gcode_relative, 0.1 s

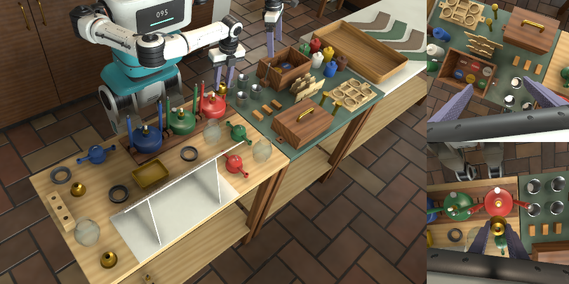R 372 128 176, 0 0 -100, 24 97 0, 37. L 345 443 229, 22 13 -97, 50 -87 0, 128. Base. Camera 1107 -633 1059, -45 47 -76, 63 77 10

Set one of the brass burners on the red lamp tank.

T1 G91 G1 X-15.2 Y2.5 Z-3.2 A-0.3 B0.1 C3.7 S32.5
